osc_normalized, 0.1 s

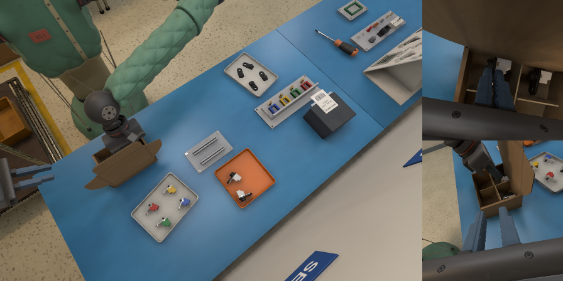R 727 -215 1053, 15 85 -50, 99 -17 0, 20. L 786 0 946, 43 -1 -90, -2 -100 0, 5. Base. Camera 1102 27 1692, -27 24 -93, 61 79 3

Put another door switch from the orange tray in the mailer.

[0.000, 0.000, 0.000, 0.000, 0.000, 0.000, 0.63, -0.001, -0.002, -0.026, 0.000, 0.000, 0.000, 1.00, 0.000, 0.000, 0.000]
